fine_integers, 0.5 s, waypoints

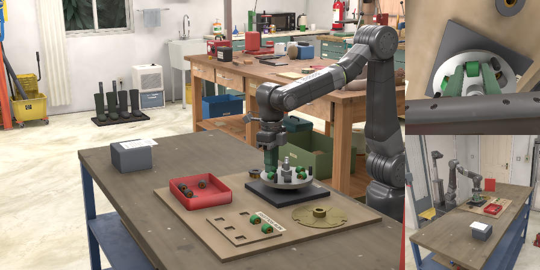R 496 -19 1167, 0 0 -100, -82 -58 0, 29. Base. Camera 1196 1336 1705, -32 -91 -27, -94 34 -3
49570,-1881,116706,27874,-14460,-71,2870,0,0,0

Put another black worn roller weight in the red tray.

49223,-1926,119586,29686,-10422,-91,2870,3,-6,0
